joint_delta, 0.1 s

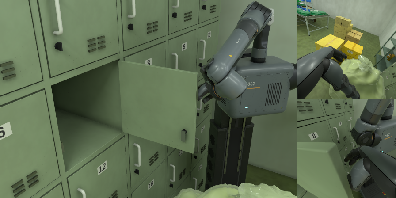R joints 163 12 145 116 -15 103 9, 246 -374 1297, -47 -57 -68, -78 62 2, 63, tips 17 7 124, 27 86 125, 6 87 125, -13 40 67. L joints 62 70 -17 109 -78 77 -111, 458 58 1385, -16 -73 -67, -99 10 14, 96, tips 17 13 122, 29 -106 123, 6 -107 125, -18 -107 121. Torso joints 735. Camera 1160 -726 1731, -89 18 -41, 21 98 -2

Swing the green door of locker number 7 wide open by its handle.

R509503503496513505495497t501503500i500500500m500500499r500500500 L497501502500501500498500
